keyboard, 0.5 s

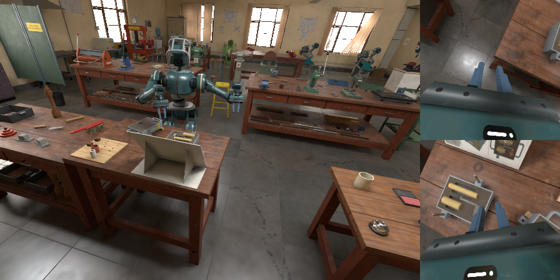R -312 595 1275, 21 82 -53, -93 0 -36, 24. L 244 592 1454, -1 82 -57, -100 1 3, 27. Base. Camera 788, 3 52 86, 100 -6 0

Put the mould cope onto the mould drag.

B 16 35 -18.0
